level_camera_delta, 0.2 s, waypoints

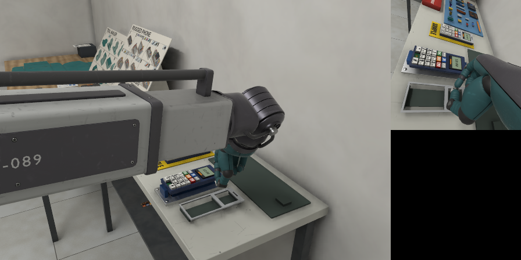R 55 423 609, -17 98 -14, -7 13 99, 0, tips 18 37 104, 19 56 104, 6 35 84, -9 31 76, -18 32 68. Base. Camera 479, 0 43 90, 100 -1 0

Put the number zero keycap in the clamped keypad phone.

R484499505501468495500t500502499i500499500m500499498r500500499l501500500 B500500500
